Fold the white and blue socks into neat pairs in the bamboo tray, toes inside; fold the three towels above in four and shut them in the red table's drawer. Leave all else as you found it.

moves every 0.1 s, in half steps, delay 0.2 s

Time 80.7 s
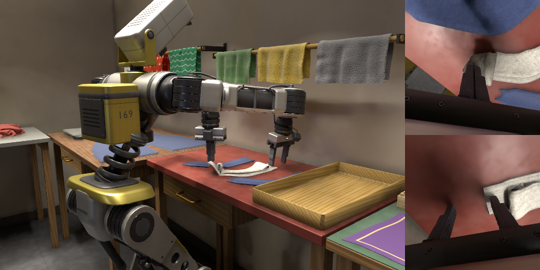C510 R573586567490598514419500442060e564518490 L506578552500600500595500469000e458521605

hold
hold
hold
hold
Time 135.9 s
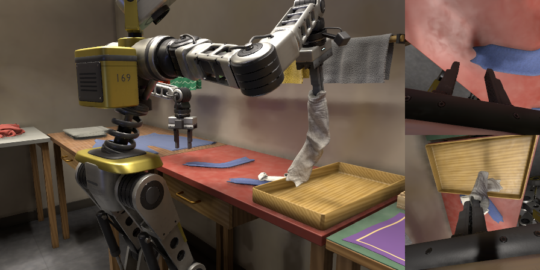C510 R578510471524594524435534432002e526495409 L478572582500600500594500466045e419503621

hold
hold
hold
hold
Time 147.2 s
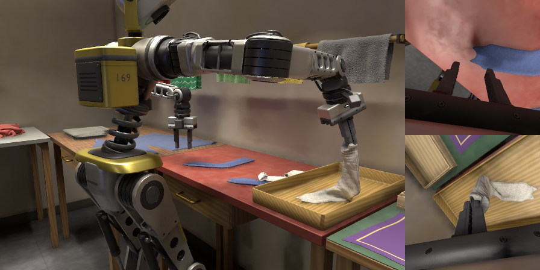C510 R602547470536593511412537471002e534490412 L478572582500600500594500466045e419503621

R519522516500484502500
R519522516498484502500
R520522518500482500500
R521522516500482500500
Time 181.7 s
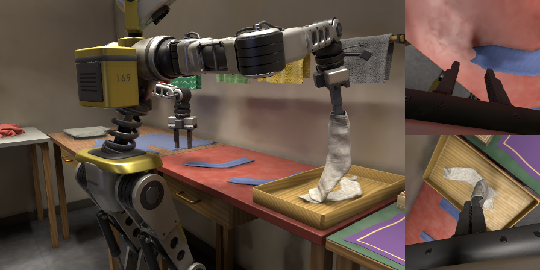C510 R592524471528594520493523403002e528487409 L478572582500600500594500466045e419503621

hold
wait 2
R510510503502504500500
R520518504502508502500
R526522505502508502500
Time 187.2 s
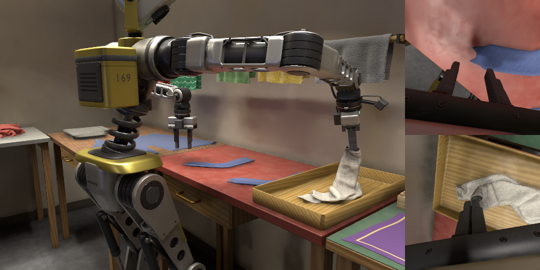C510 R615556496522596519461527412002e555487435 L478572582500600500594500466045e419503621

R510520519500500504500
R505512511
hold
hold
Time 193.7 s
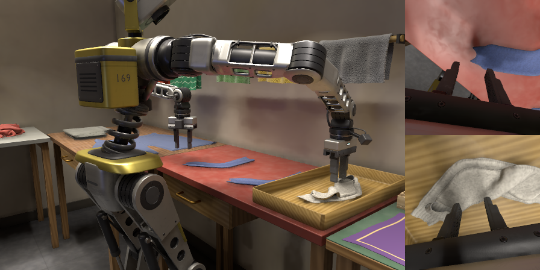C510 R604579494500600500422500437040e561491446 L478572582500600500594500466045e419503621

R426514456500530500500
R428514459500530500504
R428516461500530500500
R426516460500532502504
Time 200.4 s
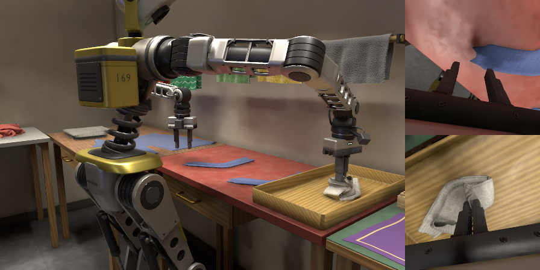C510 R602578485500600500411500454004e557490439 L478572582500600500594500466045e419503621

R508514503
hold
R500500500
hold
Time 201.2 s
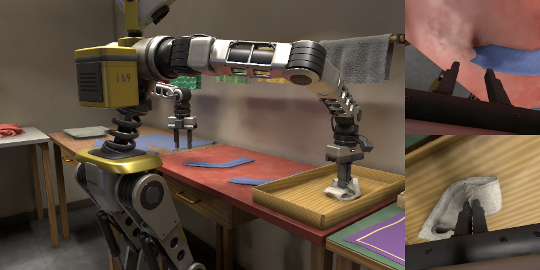C510 R604583485500600500412500453004e559492442 L478572582500600500594500466045e419503621

R508504505500500500512
R510500505
R510500505
R511500507
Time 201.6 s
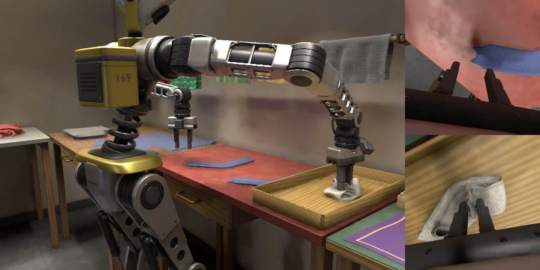C510 R606584486500600500412500453024e560493444 L478572582500600500594500466045e419503621

R515500510
R517500510
R517496510500498500500
R513484507500492500500
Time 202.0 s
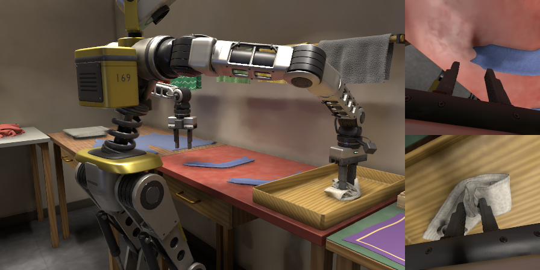C510 R609584488500600500412500453024e561494447 L478572582500600500594500466045e419503621

R508470505500484500504
R504464502500482500500
R504466500500482500500
R504478500
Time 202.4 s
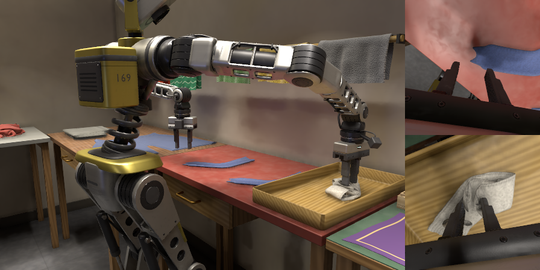C510 R611579489500600500416500445028e561492447 L478572582500600500594500466045e419503621

R500492500500496500500
hold
hold
R503500512500486500500
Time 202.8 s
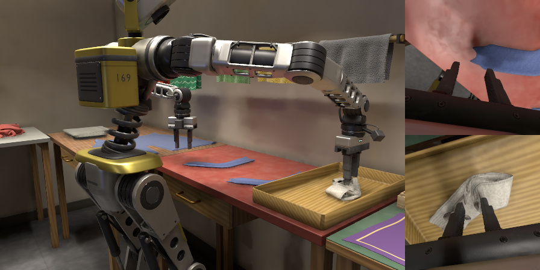C510 R611576489500600500419500441028e561492446 L478572582500600500594500466045e419503621

R506500523500474500503
R505500527500468500500
R506500523500468500500
R506500525500466500500
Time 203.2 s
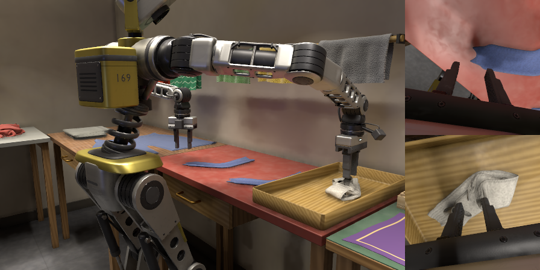C510 R612576493500600500429500429031e562492449 L478572582500600500594500466045e419503621

R506500525500466500503
R503500526500468500500e508496525
R506500525500468500500
R508500525500468500500
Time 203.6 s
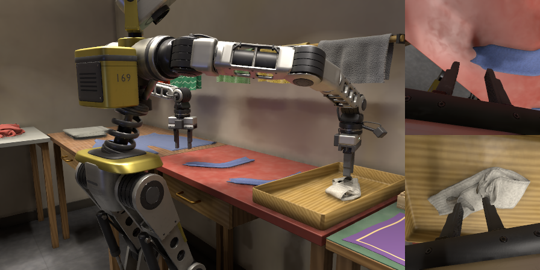C510 R613576498500600500449500414034e563493454 L478572582500600500594500466045e419503621

R504502520500470500500
R503500514500480500500
hold
hold
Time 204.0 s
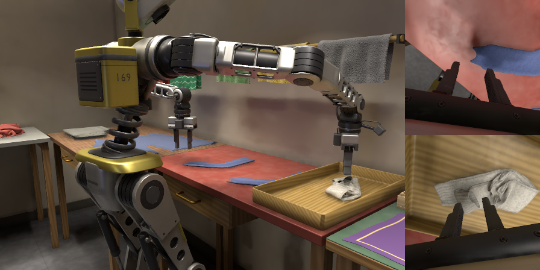C510 R614576503500600500468500405034e564493458 L478572582500600500594500466045e419503621

hold
R500512500500494500500
R500522500500486500500
R498528502500482500500
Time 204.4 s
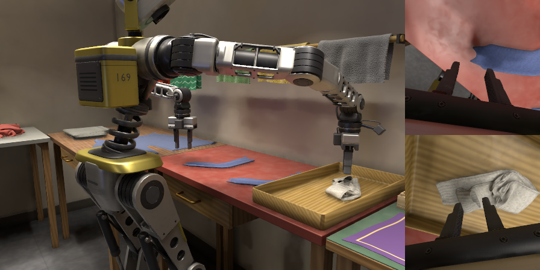C510 R614577503500600500470500405034e564494459 L478572582500600500594500466045e419503620

R500526502500482500500
R500522502500488500500
R500518500
R500518498
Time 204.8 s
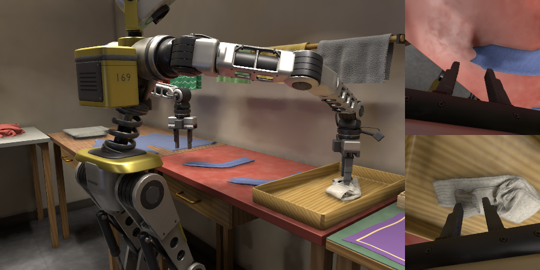C510 R614582503500600500481500402034e564496461 L478572582500600500594500466045e419503621

R500516500
R500510500
hold
hold
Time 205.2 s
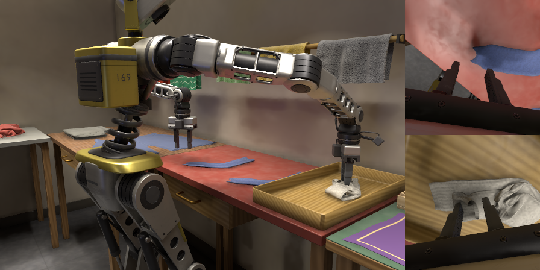C510 R614585503500600500481500402034e564498462 L478572582500600500594500466045e419503621

R500500500500500500494
hold
R500500502500500500494
hold
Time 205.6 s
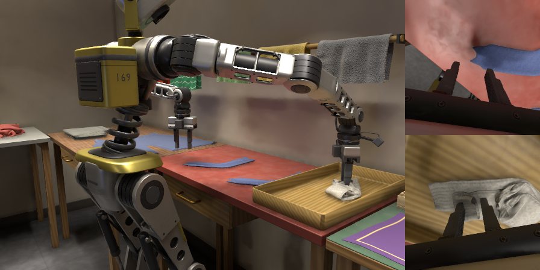C510 R614585503500600500481500402028e564498462 L478572582500600500594500466045e419503621

R500500502500500500495
R502500502
hold
hold
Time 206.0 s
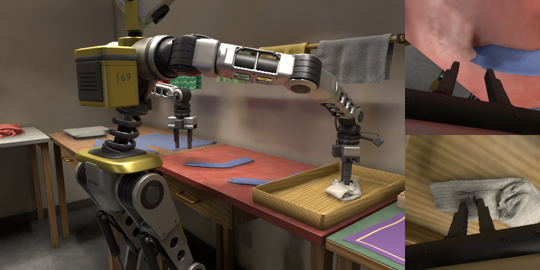C510 R614585503500600500481500402017e564498463 L478572582500600500594500466045e419503621

R500500500
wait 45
R500500500500500500494
hold
R500500502
hold
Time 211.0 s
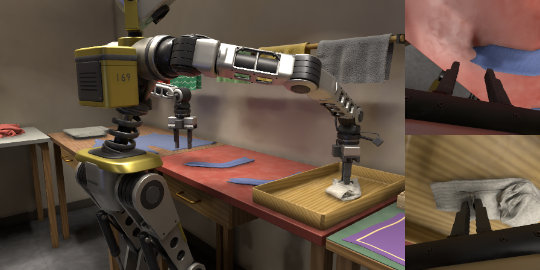C510 R614585504500600500481500402011e564498463 L478572582500600500594500466045e419503621

R500500500500500500497
R500500500500500500497
R500500502500500500497
hold
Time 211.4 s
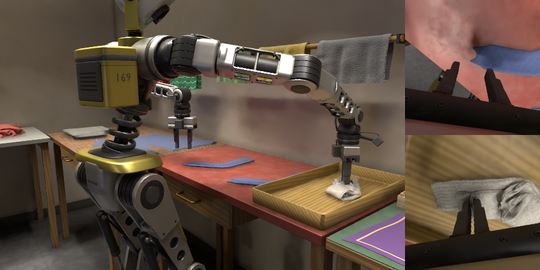C510 R614585504500600500481500402007e564498463 L478572582500600500594500466045e419503621

R500500500500500500505
R500500500500500500495
hold
hold
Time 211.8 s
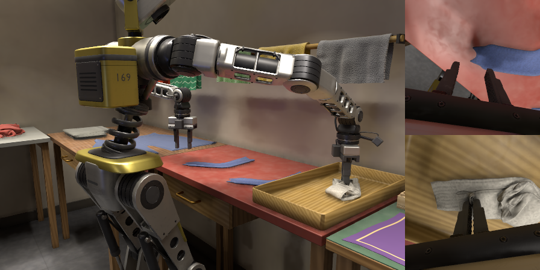C510 R614585504500600500481500402002e564498463 L478572582500600500594500466045e419503621

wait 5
R500490500
R500480498
R500474496
R500472496500502500500
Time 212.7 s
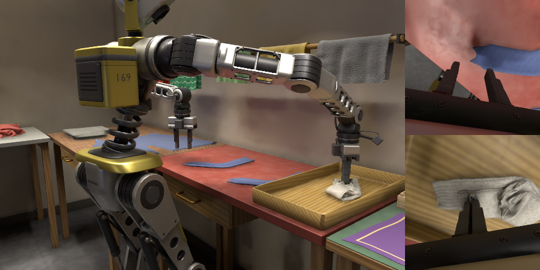C510 R614584504500600500481500402002e564498463 L478572582500600500594500466045e419503621

R497470492500514500500
R492470481500528500500
R490470477500534500500
R490474479500534500500
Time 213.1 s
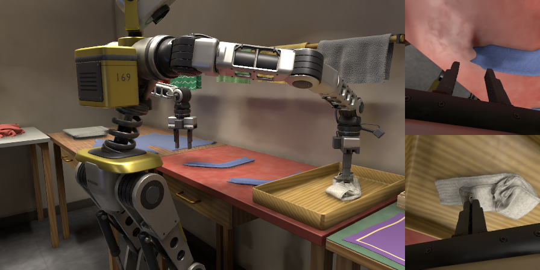C510 R613577502500600500471500404002e564494457 L478572582500600500594500466045e419503621

R495484487500522500500
R498494496
hold
hold
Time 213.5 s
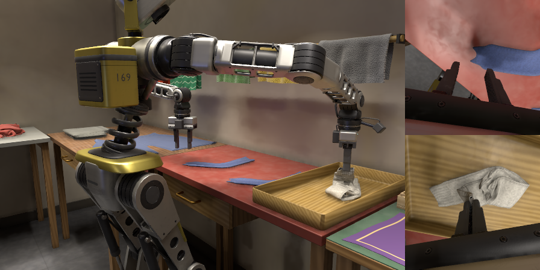C510 R612573499500600500456500410002e563492453 L478572582500600500594500466045e419503621

R492500483500516500500
R485500466500532500500
R484500458500538500500
R482502460500536500500
R481508464500532500500
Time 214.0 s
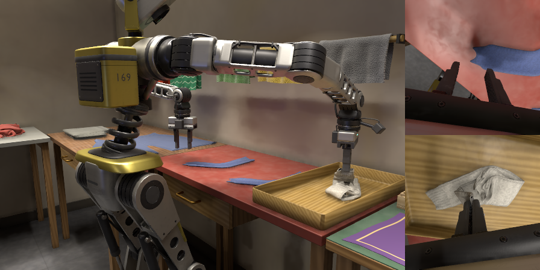C510 R610573494500600500443500418002e561491447 L478572582500600500594500466045e419503621

R479516468500528500500
R479518470500526502500
R479520472500526500500
R482524476500522500500
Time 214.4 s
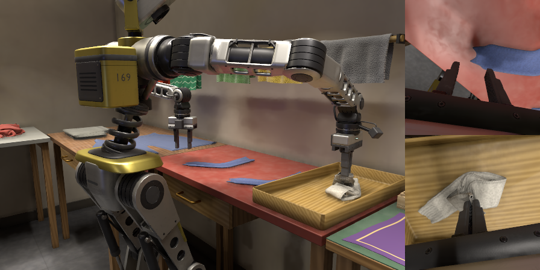C510 R606575487500600500426500433002e558490441 L478572582500600500594500466045e419503620

R486526483500516500500
R493516491
hold
hold
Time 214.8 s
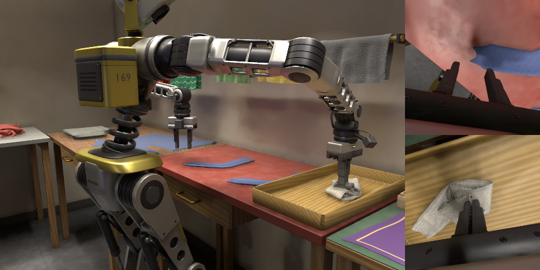C510 R602580482500600500417500444002e557491438 L478572582500600500594500466045e419503621

hold
R496504500500510500500
R492506501500520500500
R492506501500524500500
R492504501500522500510
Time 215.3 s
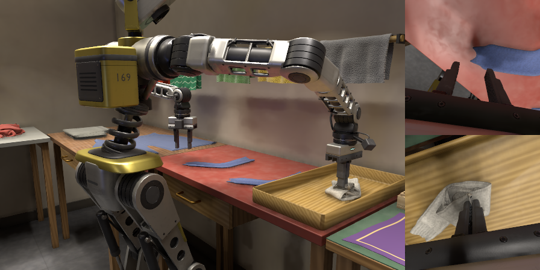C510 R602581482500600500415500448002e557491438 L478572582500600500594500466045e419503621

R492504497500514500509
R492502495500504500510
R493500493
R493500493500500500500
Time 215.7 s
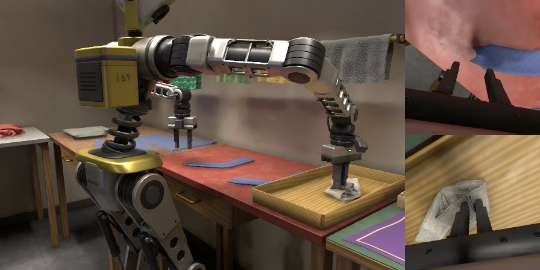C510 R600582482500600500409500459011e556491437 L478572582500600500594500466045e419503621

R491500493
R487500491
R487500491
R487498491
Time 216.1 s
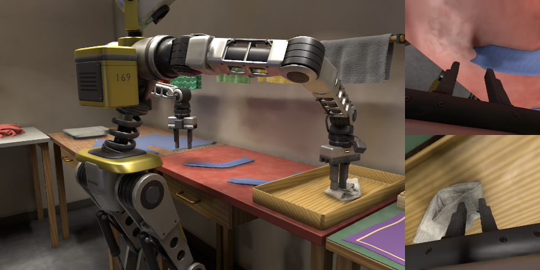C510 R598582481500600500409500459022e555490435 L478572582500600500594500466045e419503621

R492484495500494500500
R498468498500486500504
R502460500500484500500
R502462502500484500500
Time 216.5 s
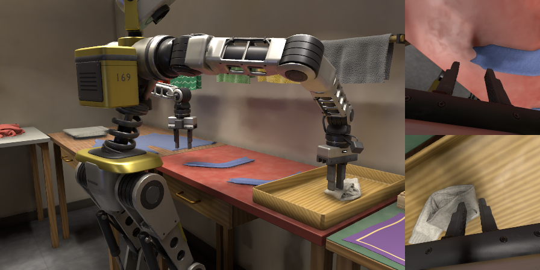C510 R596579479500600500410500456023e553489432 L478572582500600500594500466045e419503621

R502478502500490500500
R502492502
hold
R500500500
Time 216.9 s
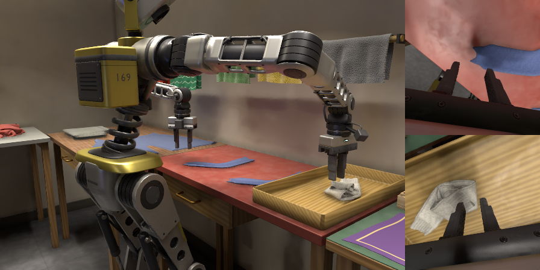C510 R596573479500600500414500448026e552488431 L478572582500600500594500466045e419503621

R504500504500498500503
R520500524500486500500
R537502548500474500500
R546502561500470500500e538508564
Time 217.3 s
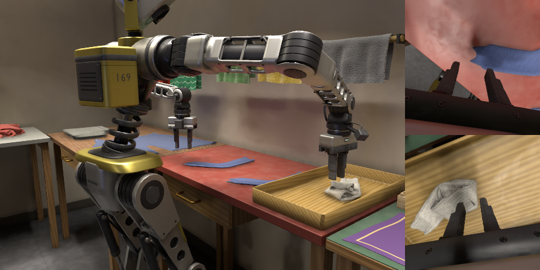C510 R597573480500600500415500447029e554488433 L478572582500600500594500466045e419503621

R546500561500470500506
R548498561500468500500
R546502559500468500500
R546502561500468500500
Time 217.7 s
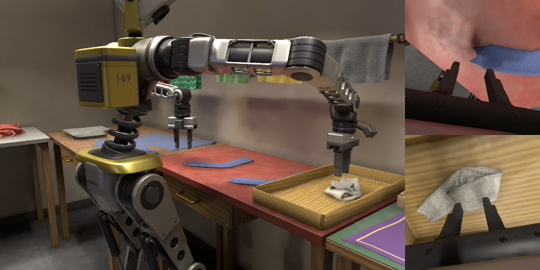C510 R607573493500600500429500429035e561490447 L478572582500600500594500466045e419503621

R544504559500470500500
R539516556500472498500
R535532552500474498503
R531540549500474498500
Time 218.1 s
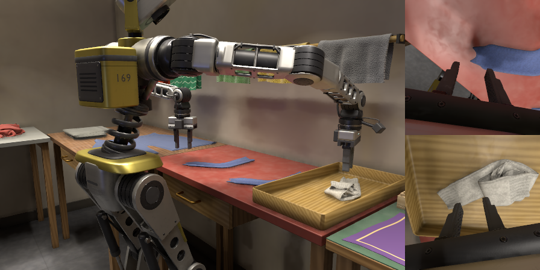C510 R616574505499600500447500415035e565495464 L478572582500600500594500466045e419503621

R528538547500476500500
R517524530500484498500
R507508511500494498500
hold
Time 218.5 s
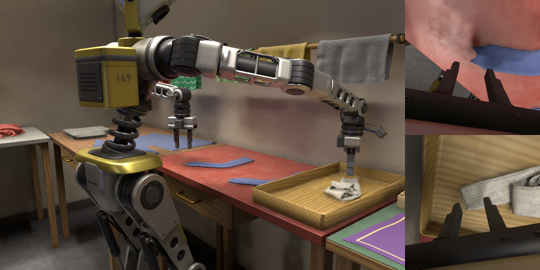C510 R622582516499600500463500407038e563502483 L478572582500600500594500466045e419503621

hold
R502510500500504500500
R502518498500508500500
R502522498500510500500
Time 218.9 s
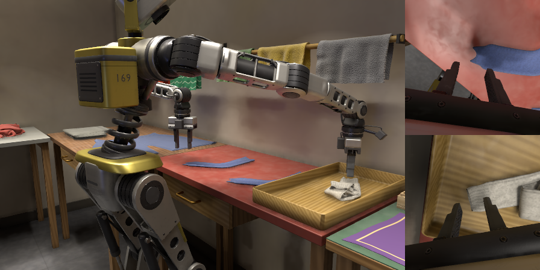C510 R623582516500600500464500407038e563503484 L478572582500600500594500466045e419503621

R504520498500510500500
R502518500
R500516500500502500493
R500510498
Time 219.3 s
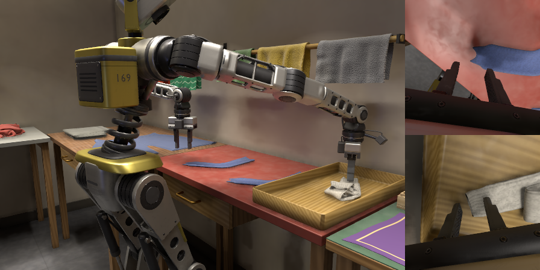C510 R623586516500600501458500409038e561507490 L478572582500600500594500466045e419503621

R498504496500500500494
R497504494
R497504494500500500494
R497504494
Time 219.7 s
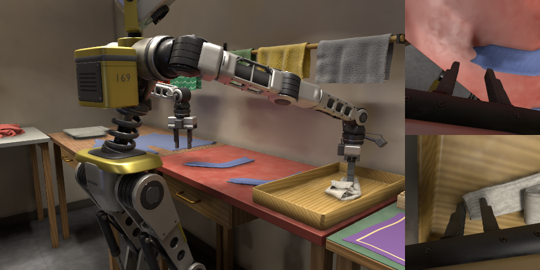C510 R623588515500600501458500409025e560508491 L478572582500600500594500466045e419503621

R497504494500500500493
R497504492
R497504494500500500496
R497504494
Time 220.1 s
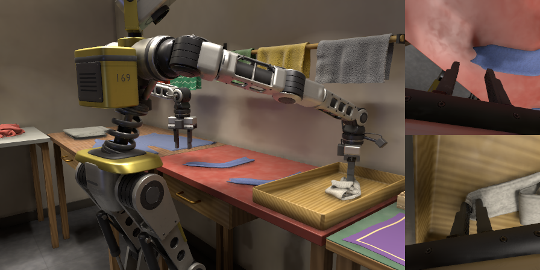C510 R623588514500600501457501409012e562506485 L478572582500600500594500466045e419503621

R499504494500498500495
R497504492
hold
hold
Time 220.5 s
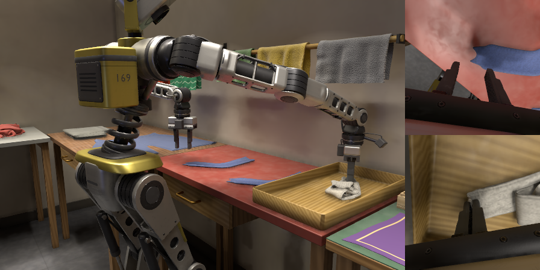C510 R622588514500600501458501409002e563505482 L478572582500600500594500466045e419503621

R498504496
hold
hold
hold
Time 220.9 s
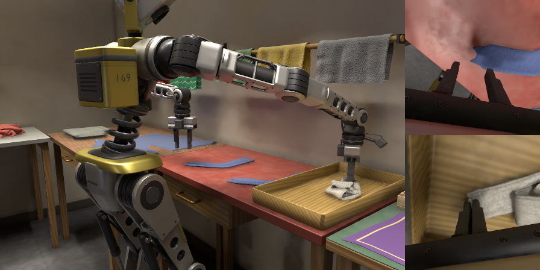C510 R622588513500600501458501409002e563505481 L478572582500600500594500466045e419503621

R498494498
R498482496
R498474496
R497472494500502500500
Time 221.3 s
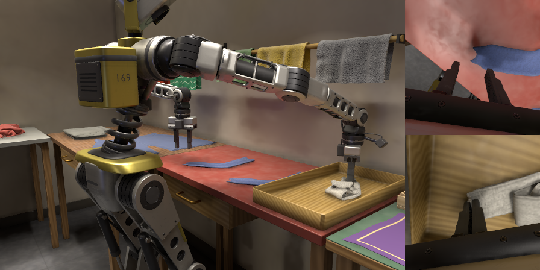C510 R622587513500600501458501409002e563504480 L478572582500600500594500466045e419503621

R493468487498506500500
R490464479500510500500
R488460477500512500500
R488462475500512502500
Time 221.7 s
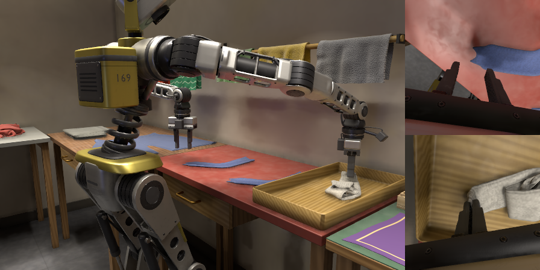C510 R621580511500600500456500410002e565498471 L478572582500600500594500466045e419503621

R485470470500514502500
R481478464500516500500
R480480460500518500500
R478484460500520500500e493480451
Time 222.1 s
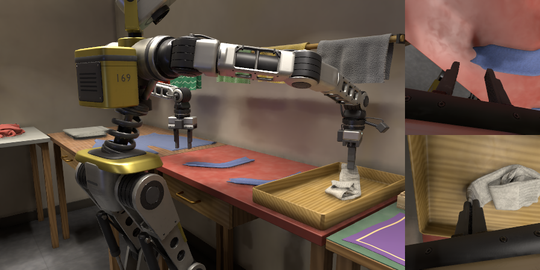C510 R618573504500600500447500415002e564493460 L478572582500600500594500466045e419503621

R478496462500520502500
R477506464502518502500
R478512462500518500500
R478512462500518500500
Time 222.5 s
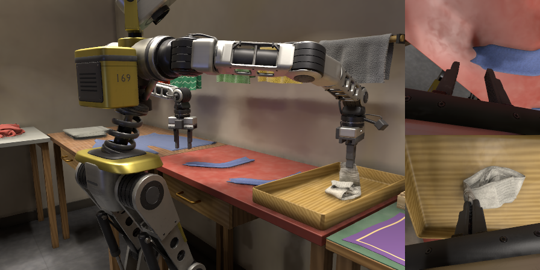C510 R613571496500600500436500423002e562490450 L478572582500600500594500466045e419503621

R479518468500516500500
R483526472500512500500
R482528474500510500500
R484526476500508500500
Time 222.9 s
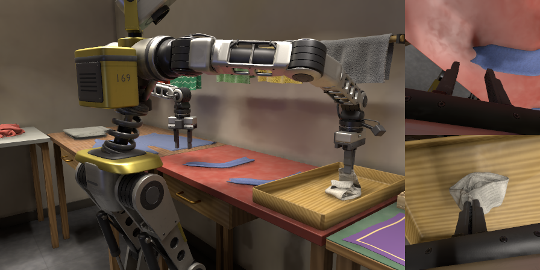C510 R609574489500600500427500432002e560490444 L478572582500600500594500466045e419503621

R489516485500506500500
hold
hold
hold
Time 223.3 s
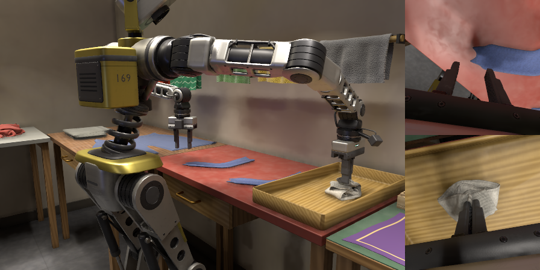C510 R606579485500600501423500436002e558491441 L478572582500600500594500466045e419503621

R496504498500502500500
R490506497500504500500
R486508497500504500500
R488508497500504500510
R490506495500504500509
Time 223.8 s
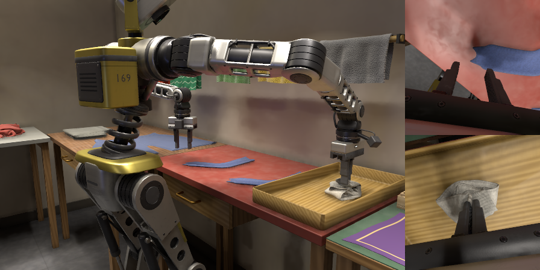C510 R605579484500600500422500437002e558491440 L478572582500600500594500466045e419503621

R493504493500502500509
R493502493
R493502493
R489500491
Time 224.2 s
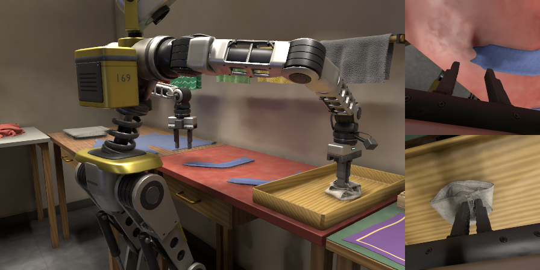C510 R603580483500600501421501439020e557491439 L478572582500600500594500466045e419503621

R485500488
R483502486
R485498486
R493480493500500500503
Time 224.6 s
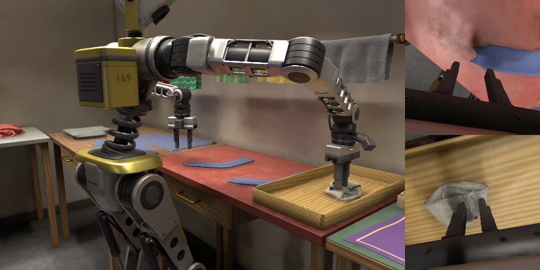C510 R600581481500600500421501438022e555490436 L478572582500600500594500466045e419503621

R500460500500500500504
R504452504
R504454502
R502472502
